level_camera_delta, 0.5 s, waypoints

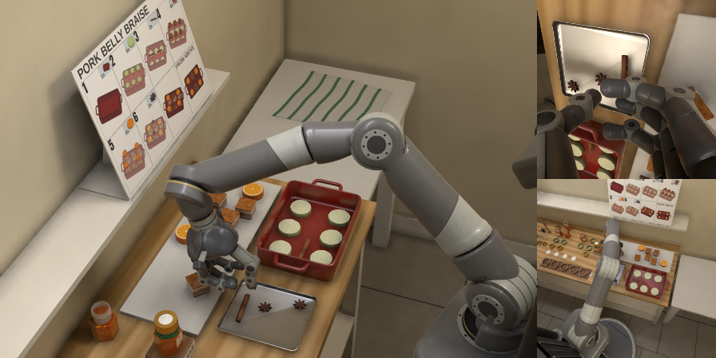R -99 1292 1172, 28 96 -8, -92 29 25, 19, tips 0 -47 176, 30 -18 147, 0 -4 167, -30 -18 147. Base. Camera 1376, -1 65 76, 100 1 0

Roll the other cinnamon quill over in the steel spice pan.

R498507507501500502501t500500500i500499500m500500500r500499500 B500500500
